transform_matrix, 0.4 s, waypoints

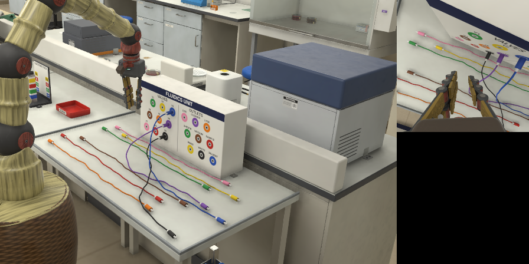R 586 150 206, 7 2 -100, 43 -90 1, 25. Base. Camera -499 -1369 889, 63 67 -39, 74 -67 4
matrix: 0.900 0.429 0.074 0.586 0.429 -0.903 0.021 0.150 0.076 0.013 -0.997 0.206; gripper: 0.025
base: 0.000 0.000 0.000

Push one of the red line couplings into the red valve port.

matrix: 0.598 0.799 0.064 0.527 0.795 -0.602 0.073 0.244 0.097 0.008 -0.995 0.166
